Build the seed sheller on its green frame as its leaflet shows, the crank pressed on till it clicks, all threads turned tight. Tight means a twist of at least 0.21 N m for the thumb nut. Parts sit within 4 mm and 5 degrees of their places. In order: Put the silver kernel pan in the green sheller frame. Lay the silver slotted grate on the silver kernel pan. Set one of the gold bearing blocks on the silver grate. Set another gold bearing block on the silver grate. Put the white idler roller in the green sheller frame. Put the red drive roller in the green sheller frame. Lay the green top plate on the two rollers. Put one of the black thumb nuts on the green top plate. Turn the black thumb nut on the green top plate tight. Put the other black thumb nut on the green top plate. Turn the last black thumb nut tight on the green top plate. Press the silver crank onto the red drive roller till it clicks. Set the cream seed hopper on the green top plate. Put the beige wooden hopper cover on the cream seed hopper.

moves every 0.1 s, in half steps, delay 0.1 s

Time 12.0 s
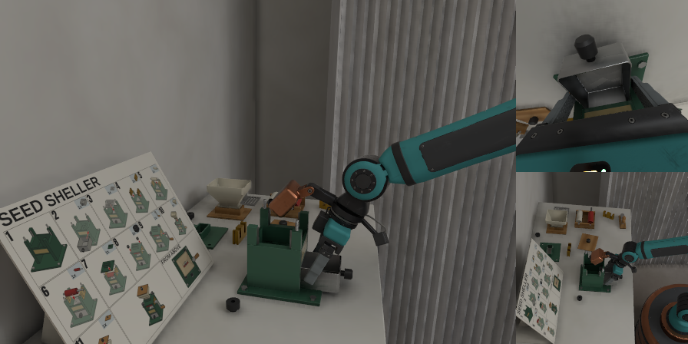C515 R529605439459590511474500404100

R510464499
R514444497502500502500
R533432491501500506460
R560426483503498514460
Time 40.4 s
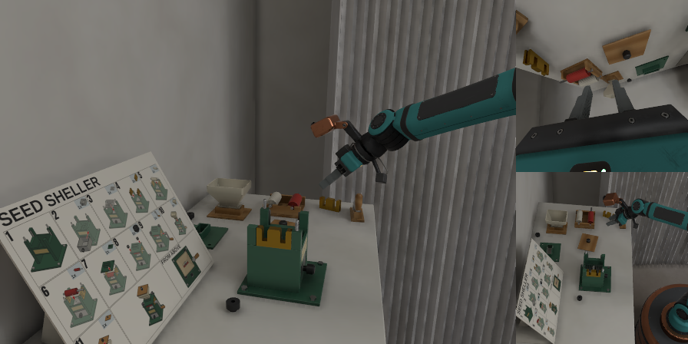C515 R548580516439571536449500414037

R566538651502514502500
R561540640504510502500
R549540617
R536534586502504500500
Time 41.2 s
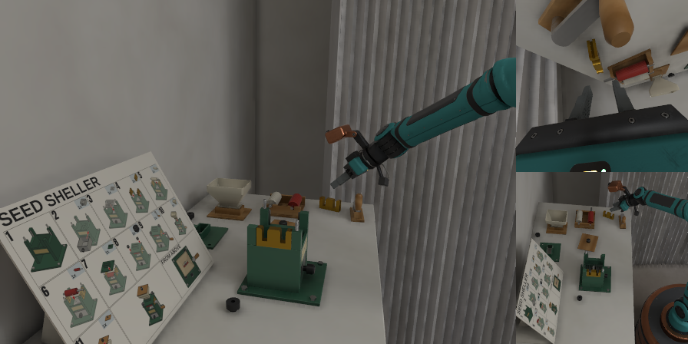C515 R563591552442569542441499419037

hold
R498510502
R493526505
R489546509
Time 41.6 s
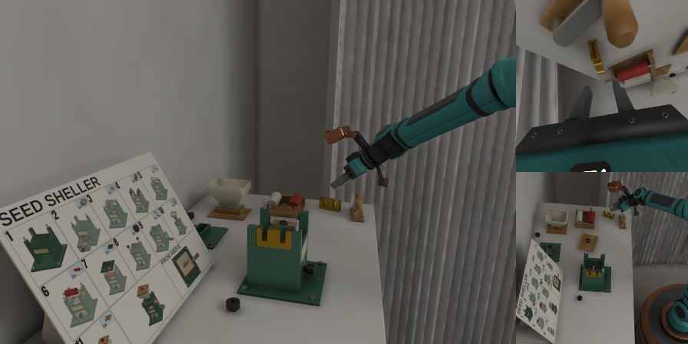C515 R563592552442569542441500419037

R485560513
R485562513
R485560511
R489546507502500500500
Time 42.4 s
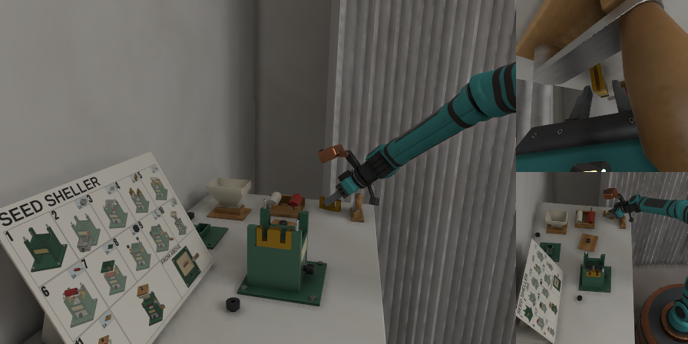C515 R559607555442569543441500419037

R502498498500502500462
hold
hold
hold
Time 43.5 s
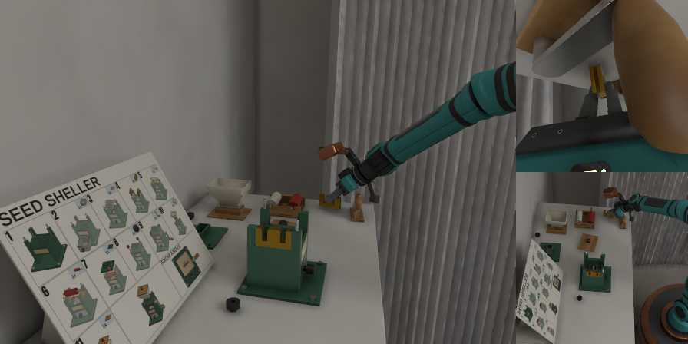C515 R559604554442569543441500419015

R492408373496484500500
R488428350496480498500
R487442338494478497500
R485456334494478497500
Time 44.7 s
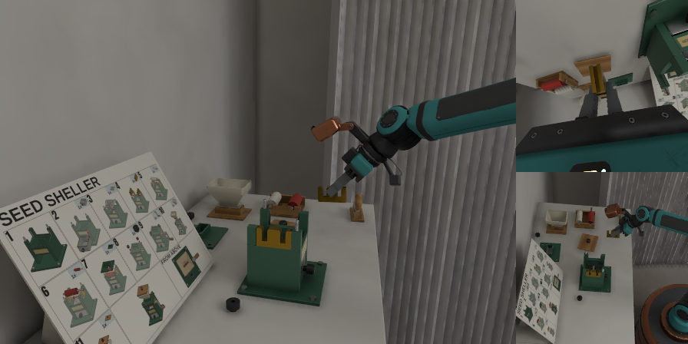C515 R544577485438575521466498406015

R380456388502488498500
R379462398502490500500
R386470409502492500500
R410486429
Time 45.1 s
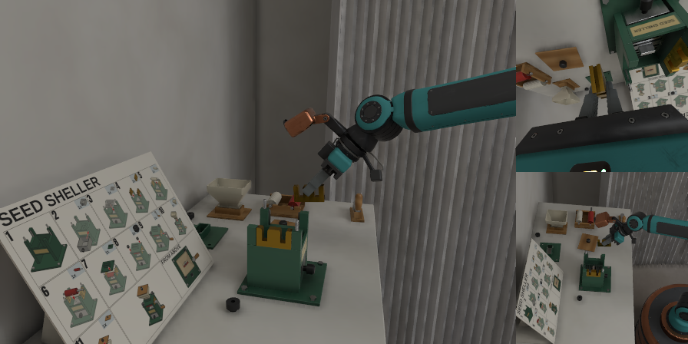C515 R526570467438576518472500404015

R438498452
R466504473
hold
hold
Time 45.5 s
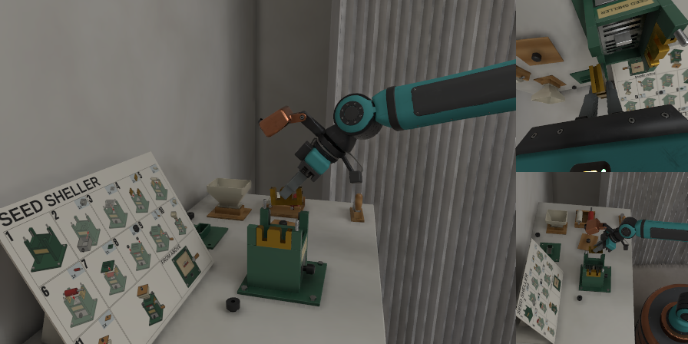C515 R514569457438576517474501403015

hold
hold
R502502498
R502508498
R502512500
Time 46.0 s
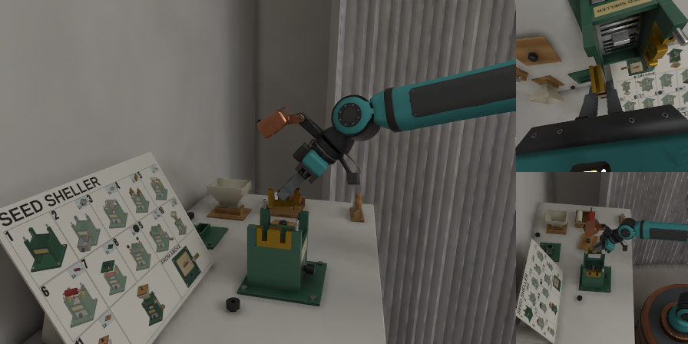C515 R513570457437576517474500403015

R500512500500500502500
R498512500
R498510500500500504500
R500510500501500508500
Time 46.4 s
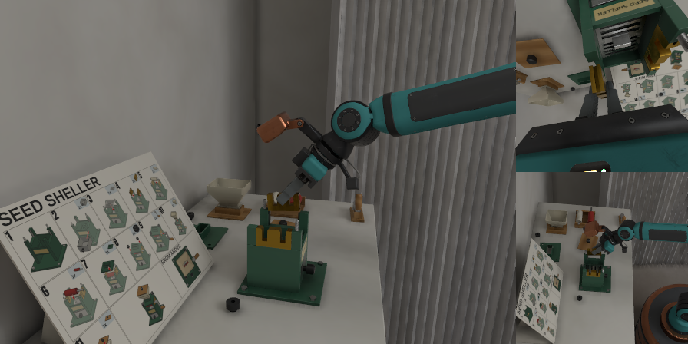C515 R512572457437576517474500403015

R502512500503500512500
R504518498505500514500
R504524498505500514500
R504530498
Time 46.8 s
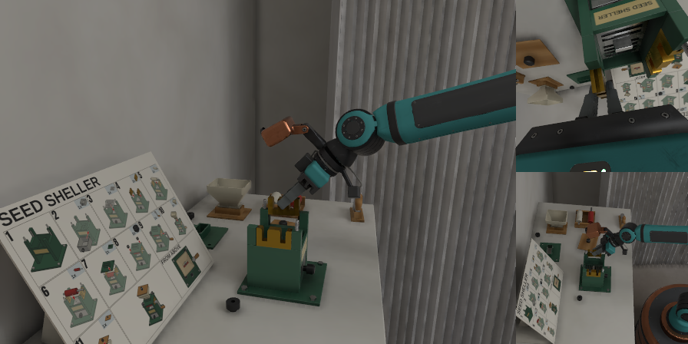C515 R513575457432572518474500403016

R504534500
R502530500
R502524500
R502512498
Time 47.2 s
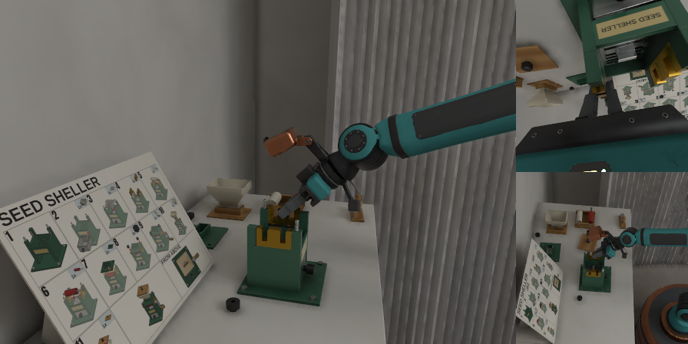C515 R513581457430569519474500403015

hold
hold
hold
R502500500500500500510
hold
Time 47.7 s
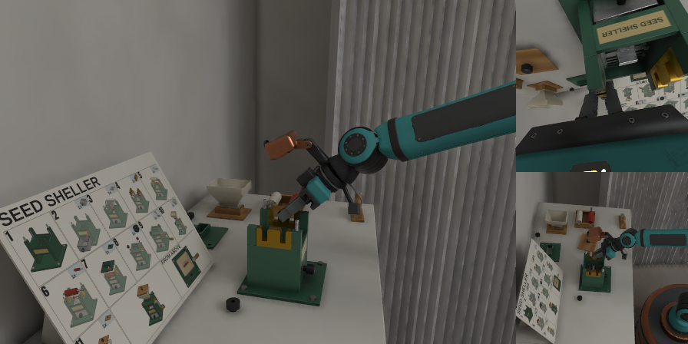C515 R513582457430569519474500403015

hold
hold
R504490498
R508478497
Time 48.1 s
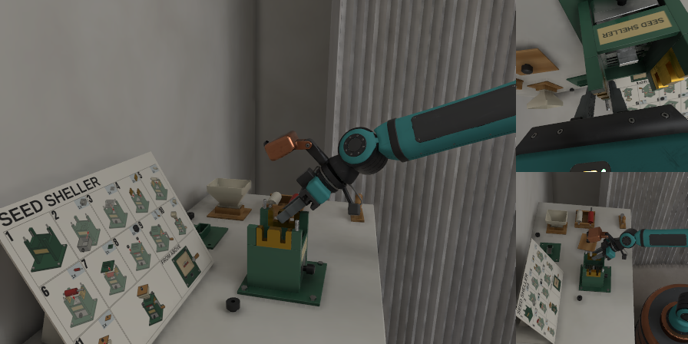C515 R513582457430569519474500403025

R517458494
R527436492502498498500
R529422507509488495519
R527418533517474490500
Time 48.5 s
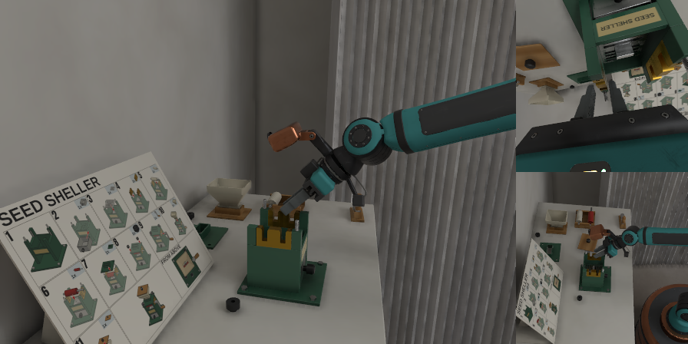C515 R516576456430569519475501403027

R517442574526460484500
R509478613532448479500
R505512639536442477500
R504530653538438475500
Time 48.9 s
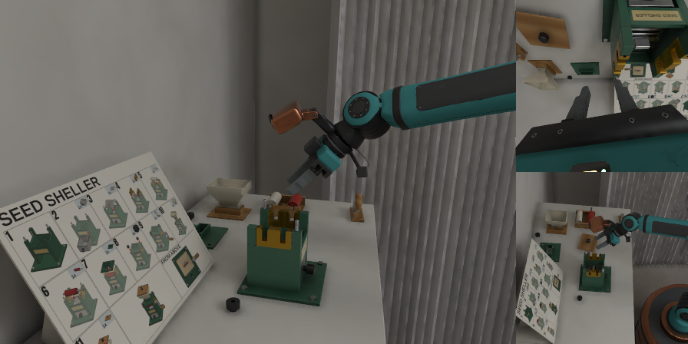C515 R518567468433573513498516401044

R506538655538438475500
R505540657540438476500
R505542657540438476500
R505542657540438476500
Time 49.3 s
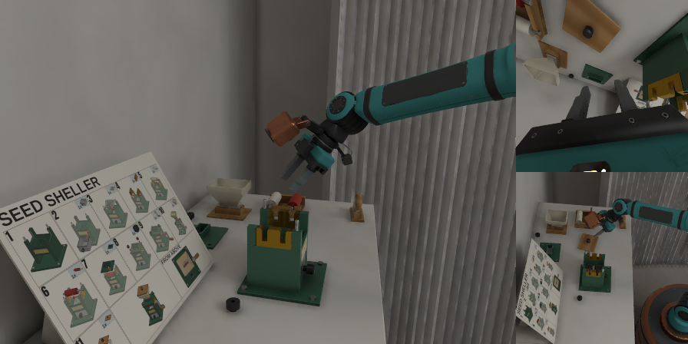C515 R519574493440580508535534413044

R508544655541438474500
R506544655541438474500
R506544655541438474500
R506546655540440476500
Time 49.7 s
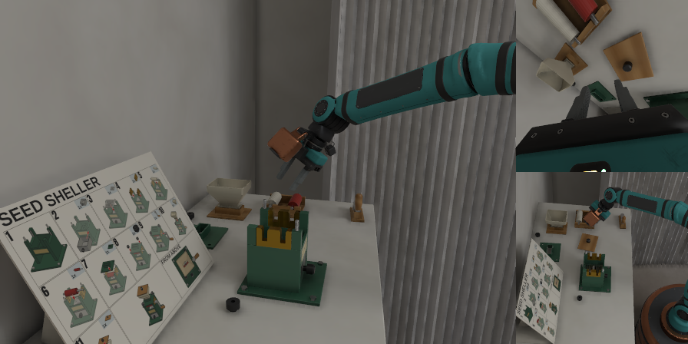C515 R520581519450586507567544440044

R502546649536446477500
R501546639530458483500
R497542614519472488500
R496536582
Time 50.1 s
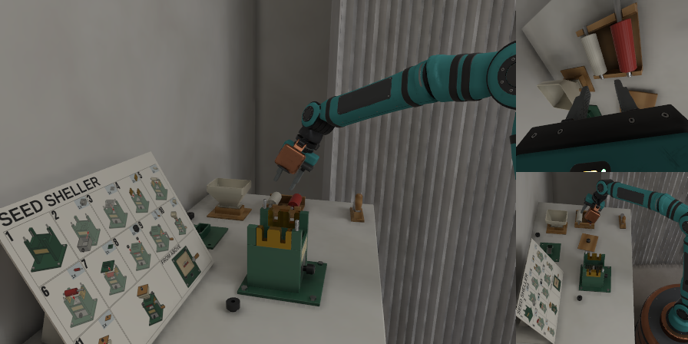C515 R520589544458590510586543472044

R496524546
R498512520
R499500506502500500500
hold
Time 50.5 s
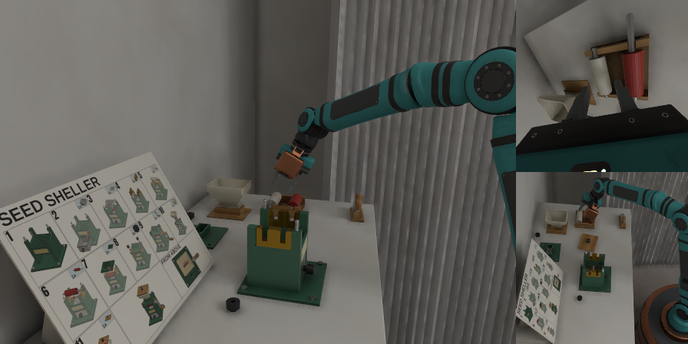C515 R519594552459591510588542476044

hold
hold
R498508500
R492518501
R484536504
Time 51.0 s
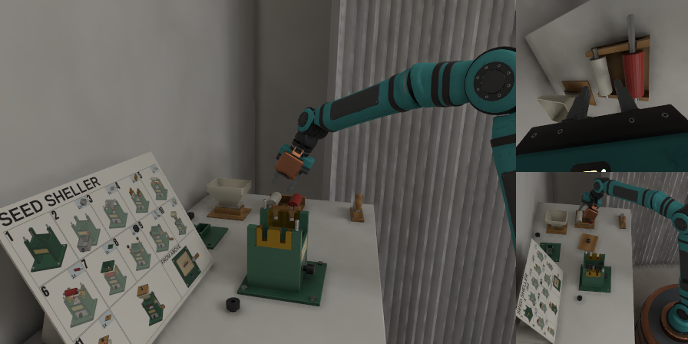C515 R519594552459591511588542477044

R477548506
R475552506
R478550504
R482538502
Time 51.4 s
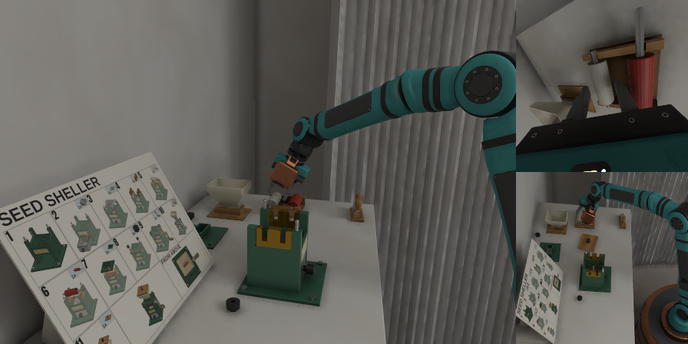C515 R515602553459591511588542477044

R488528501
hold
R498504500
hold
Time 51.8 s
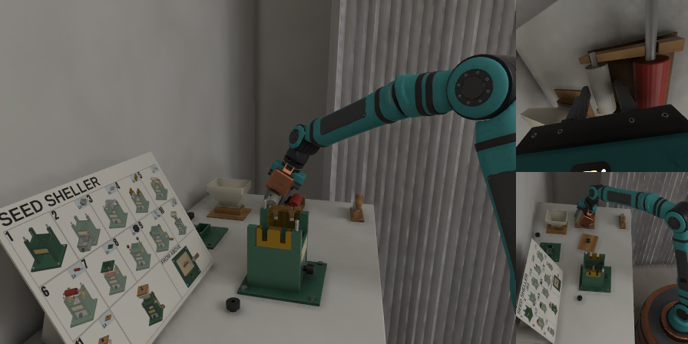C515 R513607554459591511588542477044

R502498498500500500460
R502496498500500500460
R502496498500500500462
hold
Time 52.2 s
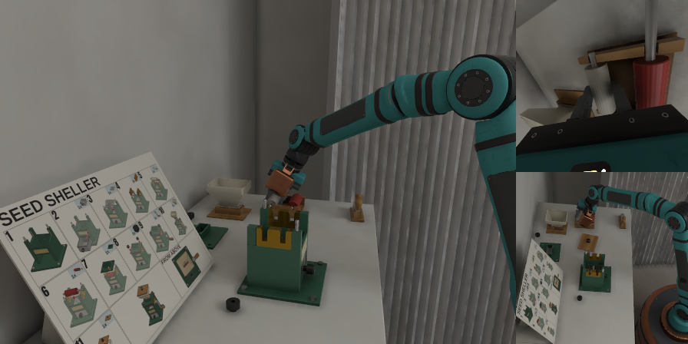C515 R513607554459591511588542477034

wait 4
R502494498
hold
hold
R502480498
R502462496
R501428488
R500400474502500502500
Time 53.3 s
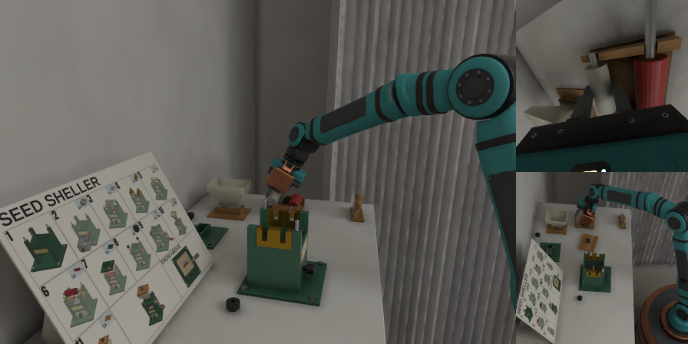C515 R513604554459591511588542477034

R499380446
R498378415502500504500
R495390385501500506500
R493406365501500506500
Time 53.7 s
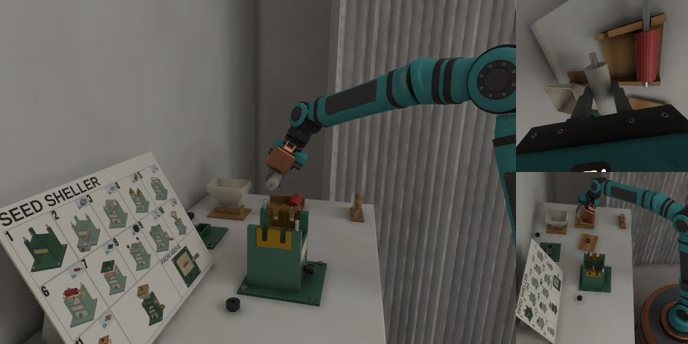C515 R512586545458590511587543477034

R494424353501500506500
R492436347501500506500
R493448343501498506500
R493454341499498506500
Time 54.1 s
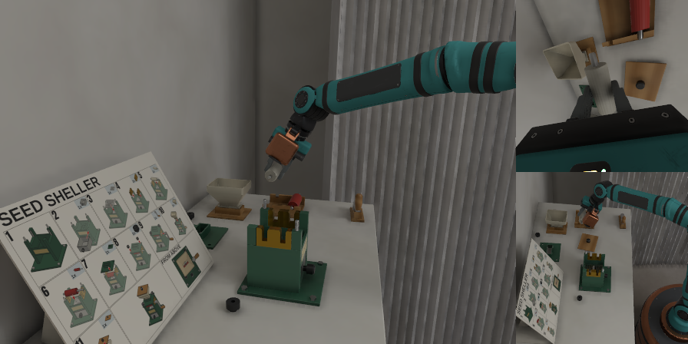C515 R511574521455588513585547477034

R493458339499498506500
R493458339499500506500
R493458339501500506500
R493460339501500506500
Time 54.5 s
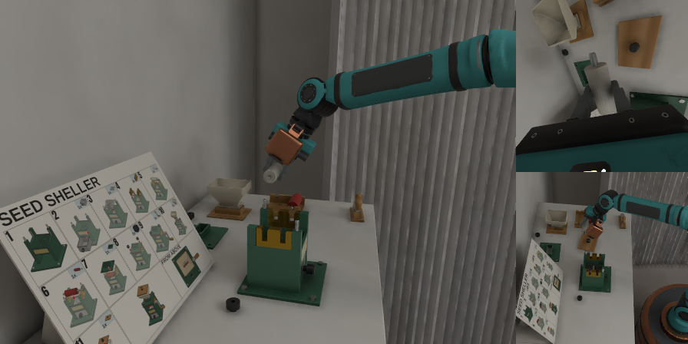C515 R509568496452587513584549478034

R493464339501498506500
R493474337499498506500
R491488336499498506500
R491508340499500506500
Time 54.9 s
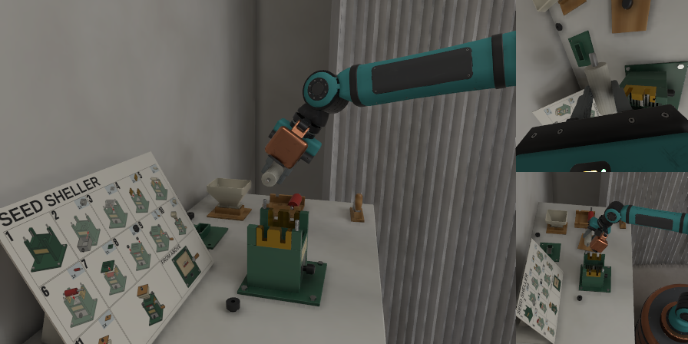C515 R508563469450585514583552478034

R493538363499500506500
R496564391
R498570432
R499560464
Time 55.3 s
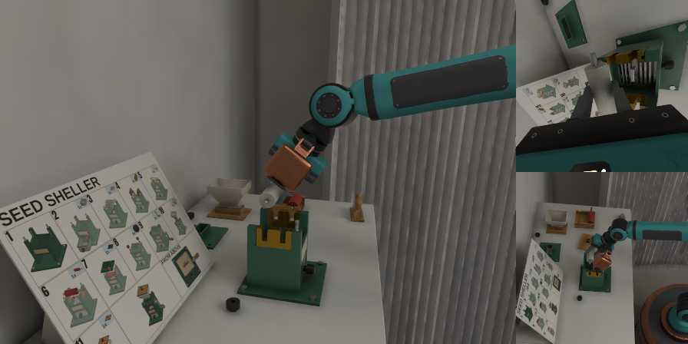C515 R506569448448584515581554478034

R499536486
hold
hold
hold
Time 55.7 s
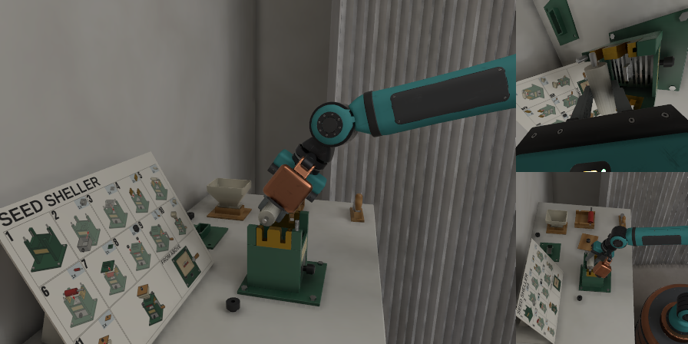C515 R506576445447584514581554478034

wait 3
R502498500
hold
hold
R502504500
R502512500
R504522500
R504526500
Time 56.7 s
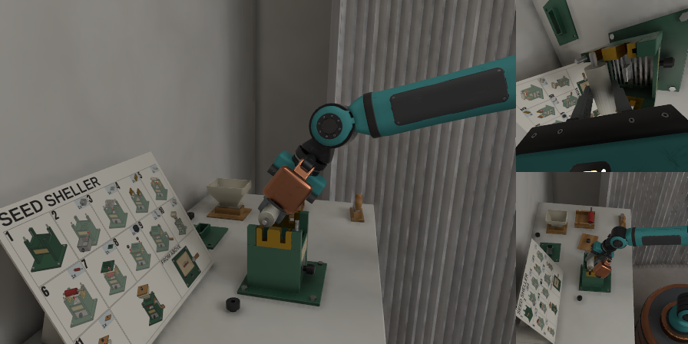C515 R506577445448584514581554478034

R504528500
R502526498
R502524498
R502522498
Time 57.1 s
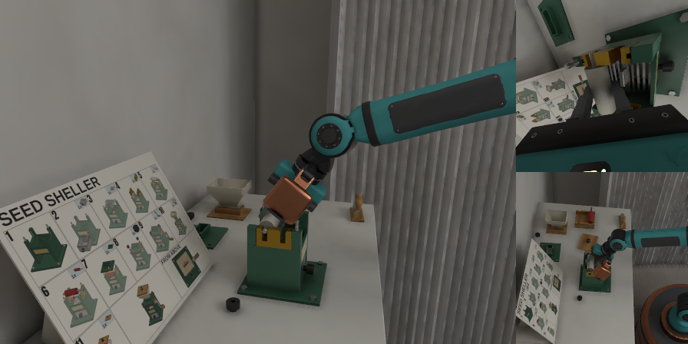C515 R506582445448584514581554478034

R502516500
hold
hold
hold
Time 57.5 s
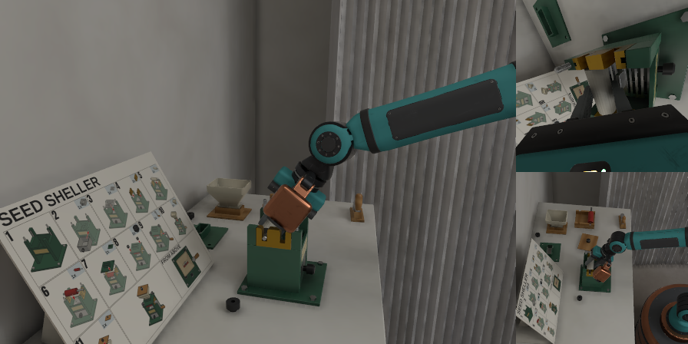C515 R506585445447584514581554478034

R502498498500500500510
R502498498500500500508
hold
R502498500
R506492499
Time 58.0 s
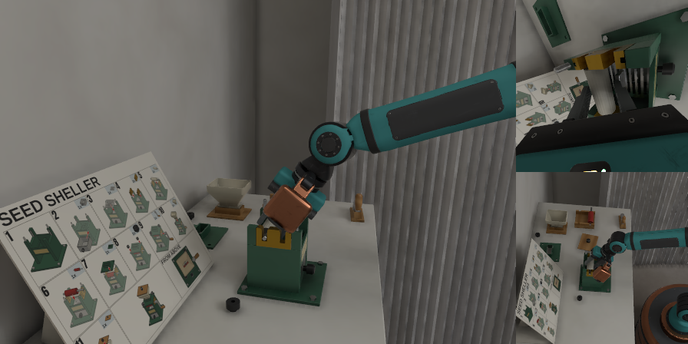C515 R506585445448584514581554478042

R512480497
R525460494
R535442491
R539418492500500500503
